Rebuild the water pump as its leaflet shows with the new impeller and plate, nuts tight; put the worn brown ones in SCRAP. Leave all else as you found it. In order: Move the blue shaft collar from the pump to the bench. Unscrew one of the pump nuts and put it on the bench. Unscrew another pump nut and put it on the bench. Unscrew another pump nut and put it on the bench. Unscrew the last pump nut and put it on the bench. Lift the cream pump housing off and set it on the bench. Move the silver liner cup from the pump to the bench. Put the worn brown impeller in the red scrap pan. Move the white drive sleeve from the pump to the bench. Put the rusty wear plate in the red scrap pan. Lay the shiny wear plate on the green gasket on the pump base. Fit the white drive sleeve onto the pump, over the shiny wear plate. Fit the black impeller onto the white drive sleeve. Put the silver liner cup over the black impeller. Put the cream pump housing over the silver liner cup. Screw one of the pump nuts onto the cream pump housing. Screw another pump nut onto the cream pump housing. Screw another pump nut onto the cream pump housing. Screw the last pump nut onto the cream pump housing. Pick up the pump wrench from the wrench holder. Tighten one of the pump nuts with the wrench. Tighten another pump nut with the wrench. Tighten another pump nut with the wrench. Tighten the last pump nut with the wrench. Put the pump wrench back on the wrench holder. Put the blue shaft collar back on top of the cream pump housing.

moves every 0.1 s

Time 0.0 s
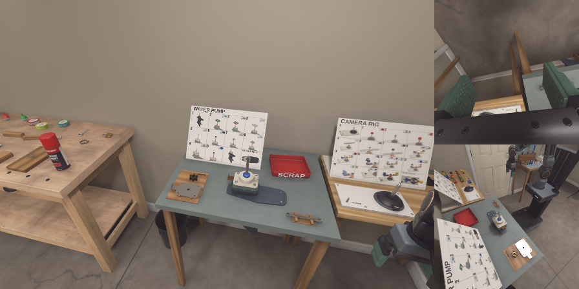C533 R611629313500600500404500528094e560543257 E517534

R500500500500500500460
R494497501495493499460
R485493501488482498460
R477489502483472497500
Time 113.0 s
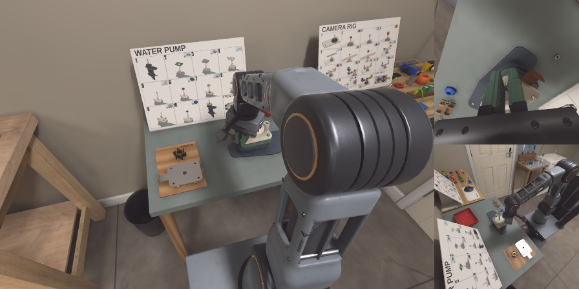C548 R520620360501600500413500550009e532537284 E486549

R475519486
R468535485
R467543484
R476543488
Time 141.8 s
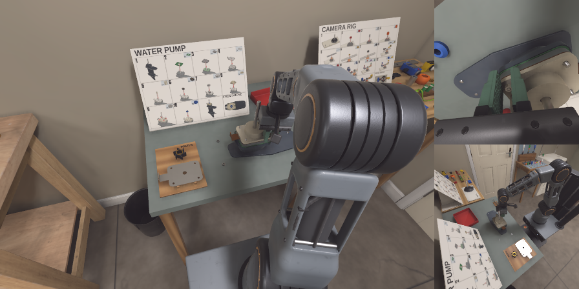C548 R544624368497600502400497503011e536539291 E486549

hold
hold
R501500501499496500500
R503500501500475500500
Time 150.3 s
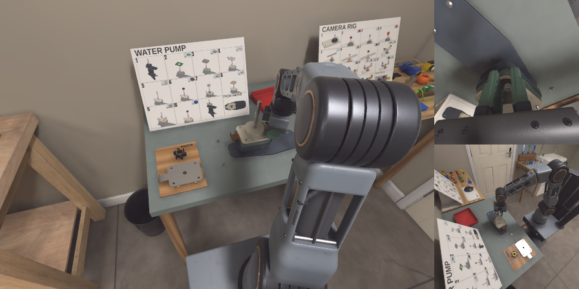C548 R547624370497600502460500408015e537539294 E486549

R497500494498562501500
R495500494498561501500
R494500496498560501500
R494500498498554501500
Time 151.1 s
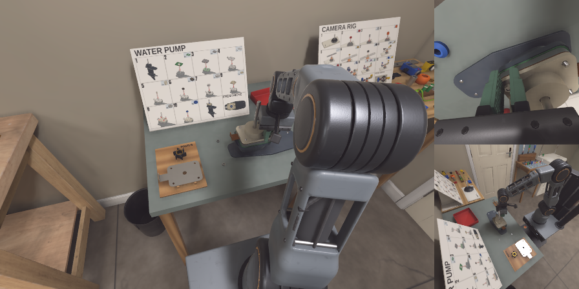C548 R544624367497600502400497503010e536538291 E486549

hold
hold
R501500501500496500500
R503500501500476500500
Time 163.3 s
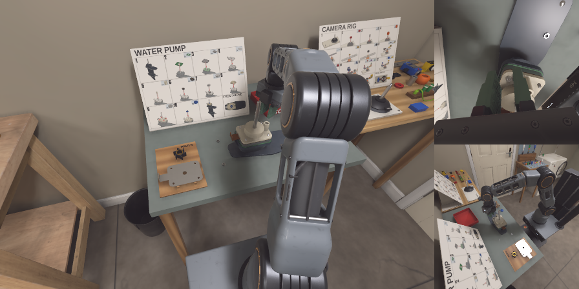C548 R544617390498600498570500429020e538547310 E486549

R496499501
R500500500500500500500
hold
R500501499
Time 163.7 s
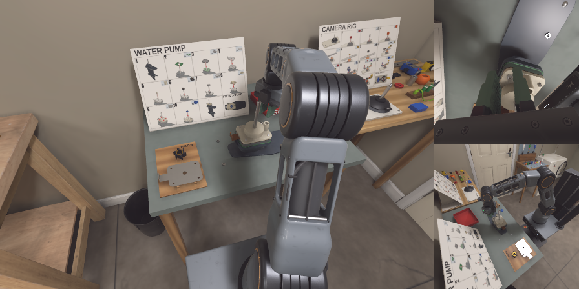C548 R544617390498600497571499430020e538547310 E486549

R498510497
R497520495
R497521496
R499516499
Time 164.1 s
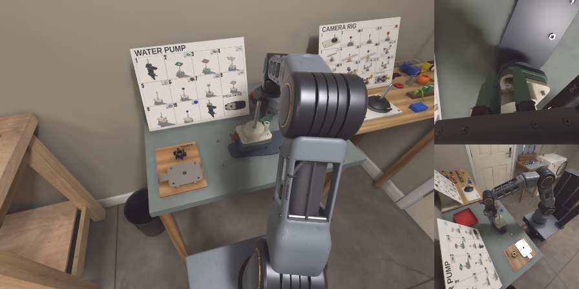C548 R543624388498600497571499430020e537547310 E486549

R500508500
hold
R500500500
hold
hold
R500501500
R500502500
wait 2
R500501500
R500499499500500500480
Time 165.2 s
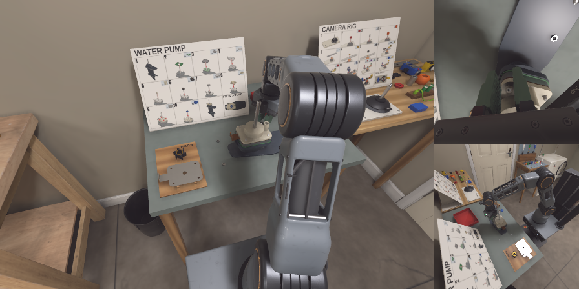C548 R543625389498600497571499430020e537547311 E486549

hold
hold
hold
hold
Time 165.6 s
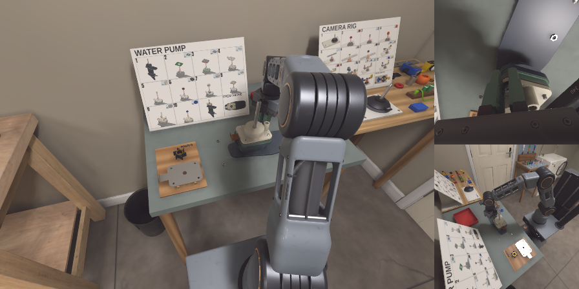C548 R543625388498600497571499430009e537547310 E486549

hold
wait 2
R498500502500480501500
R496500503501461501500
R496500503501461501500
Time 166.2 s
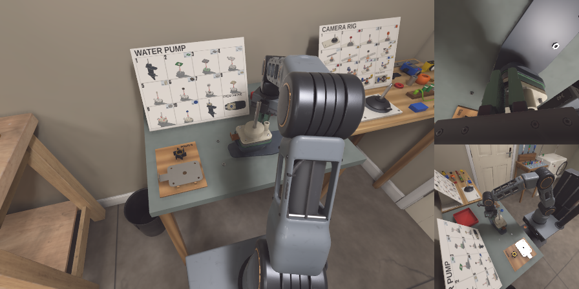C548 R542625389498600497587500451009e537547311 E486549

R497500501501472501510
R498500501501485501506
hold
hold
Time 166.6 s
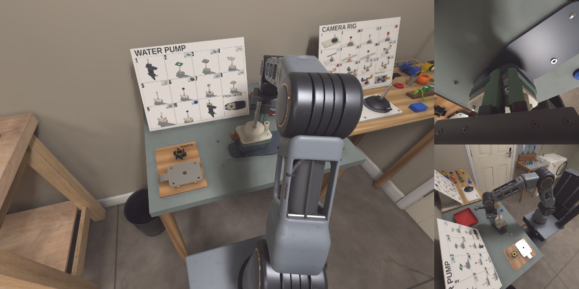C548 R541625389498600497597501476009e537548311 E486549

R500500500500500500500
hold
R501500500500504500500
R503500499499524500500
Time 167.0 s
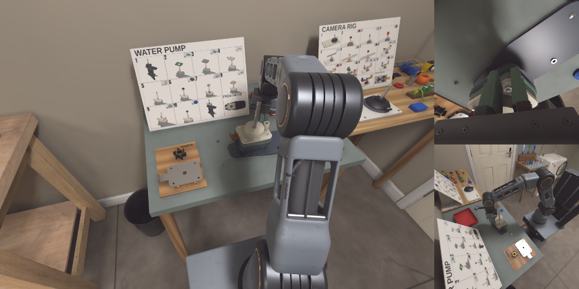C548 R541625389498600497596501474015e537548311 E486549

R505500497499545499500
R506500495499556498500
R505499495499557498500
R503499496499546499500
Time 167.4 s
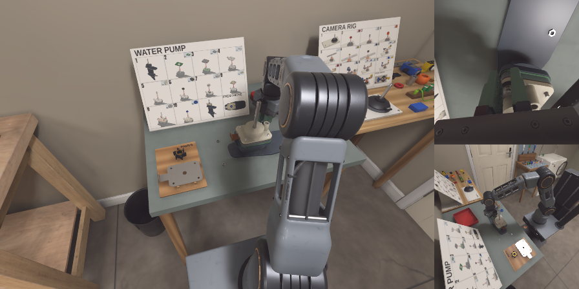C548 R543625388498600498555499416015e537547310 E486549

R501500496499532500485
R501500498500517500500
hold
R500500500500501500500
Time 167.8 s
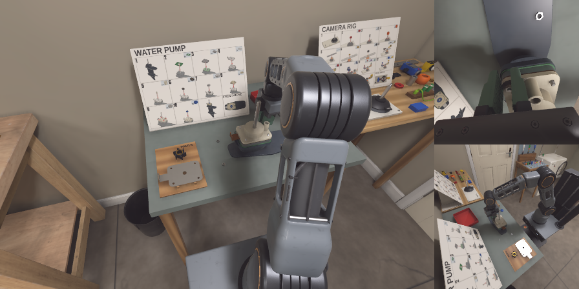C548 R544625387498600498527499404014e538546309 E486549

hold
hold
R499500501500496500500
R498500503500476500500
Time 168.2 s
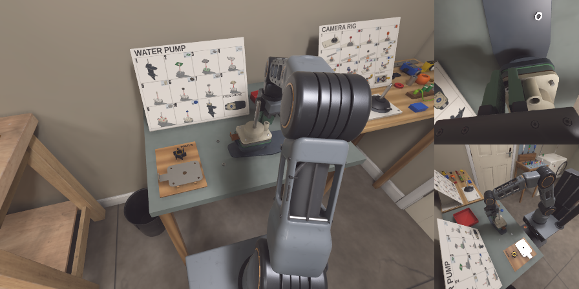C548 R544625387498600497529498404009e538546309 E486549

R496500506501454501500
R495500506501443502500
R494500505502443502500
R495500503502454502500
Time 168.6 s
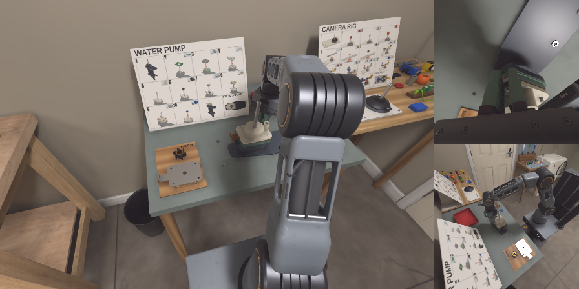C548 R542625389498600497585500448009e537547311 E486549

R496500501501468501500
R498500500500483501500
hold
hold
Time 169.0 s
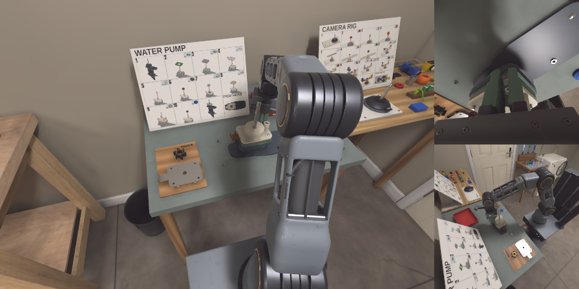C548 R541625389498600497597501476009e537548311 E486549

hold
R500500500500500500510
R500500500500500500507
hold
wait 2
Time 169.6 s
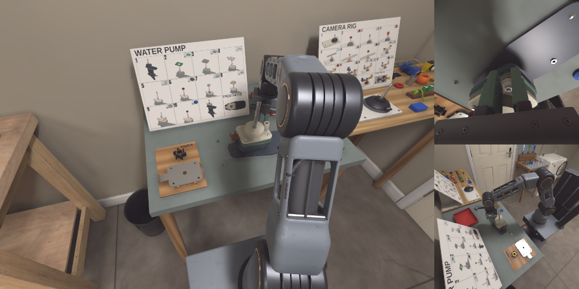C548 R541625389498600497597501476016e537548311 E486549

hold
R502500499500513500500
R504500497499536499500
R505500496499552498500
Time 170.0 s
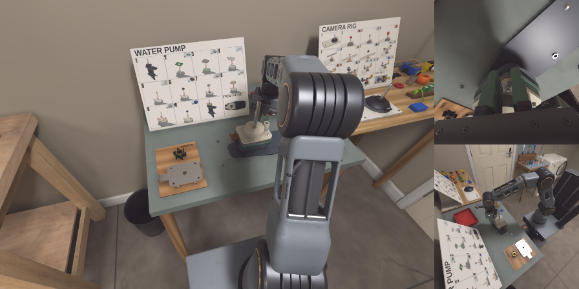C548 R542625389498600497589501454016e537547311 E486549

R505500495499558498500
R504500495499552499500
R503499496499540499500
R501499497499524499484
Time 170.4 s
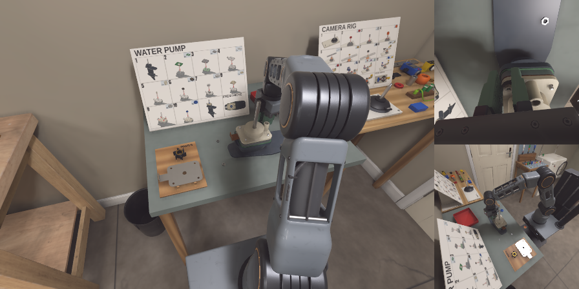C548 R543625387498600498536498407016e537546309 E486549

R501500499500511500500
hold
R500500500500500500500
hold
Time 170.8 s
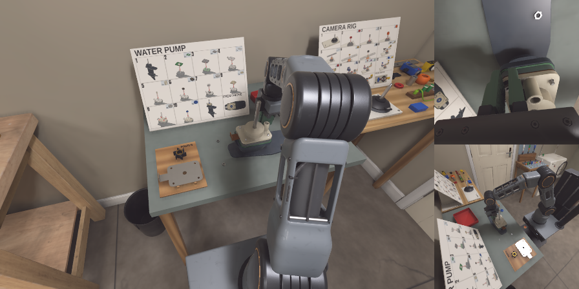C548 R544625387498600497527498404009e538546309 E486549

hold
R499500502500487500500
R498500505501464501500
R496500506501448502500
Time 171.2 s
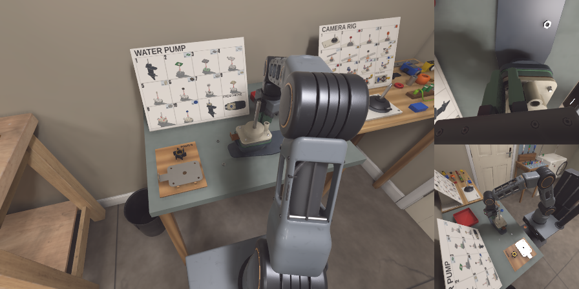C548 R543625388498600497557499418009e537547310 E486549

R495500506501442502500
R495500504502448502500
R496500503502461501500
R497500501501476501510
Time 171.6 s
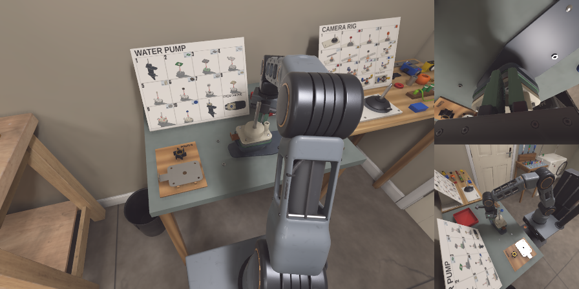C548 R541625389498600497596501471009e537548311 E486549

R499500501500489501506
hold
hold
hold
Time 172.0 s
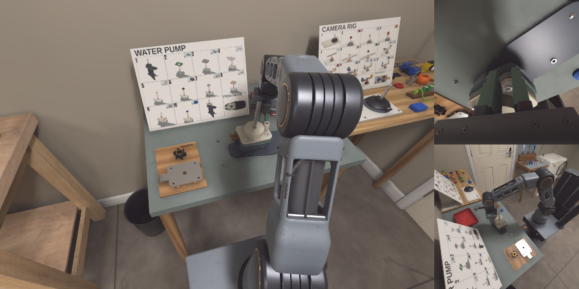C548 R541625389498600497597502476015e537548311 E486549

hold
R501500499500513499500
R504500498499536499500
R506500496499553499500
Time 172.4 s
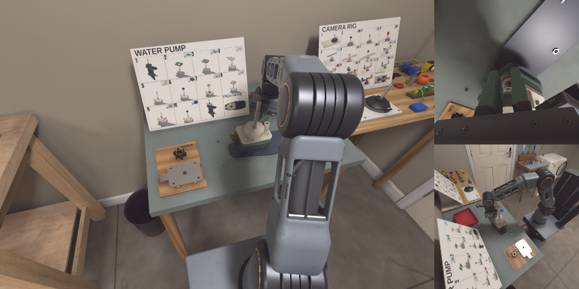C548 R542625389498600497584500445015e537547311 E486549

R506500495499558498500
R504500495499552498500
R502500496499539499500
R501500497499524500485
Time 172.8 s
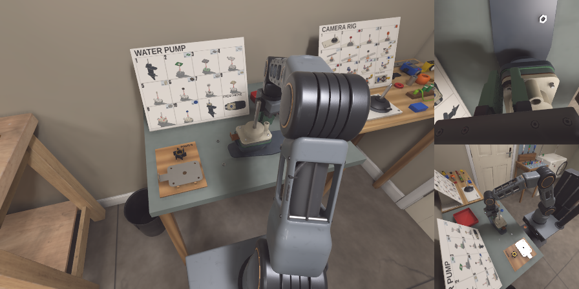C548 R544625387498600497532498405015e537547309 E486549

R501500499500511500500
R500500500
hold
hold
hold
